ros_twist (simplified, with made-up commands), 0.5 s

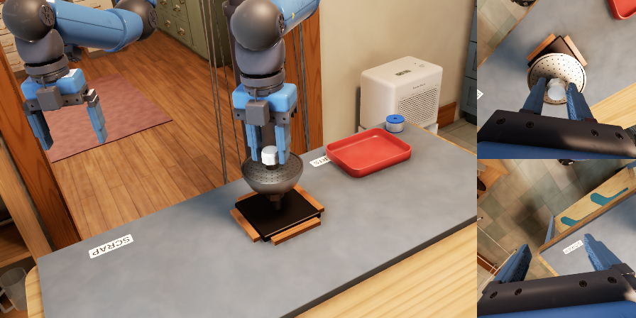R 541 -372 194, 0 0 -100, 0 100 0, 94. L 612 -16 153, 0 0 -100, 42 91 0, 39. Base. Camera 1269 -39 561, -85 -4 -53, 3 99 -13

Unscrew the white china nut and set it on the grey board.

right_twist: {linear: {x: 0.000, y: 0.000, z: 0.000}, angular: {x: 0.00, y: 0.00, z: 0.00}}
right_gripper: {position: 0.094}
left_twist: {linear: {x: 0.000, y: 0.000, z: 0.001}, angular: {x: 0.00, y: 0.00, z: -2.24}}
left_gripper: {position: 0.039}
cmd_vel: {linear: {x: 0.000, y: 0.000}, angular: {z: 0.000}}
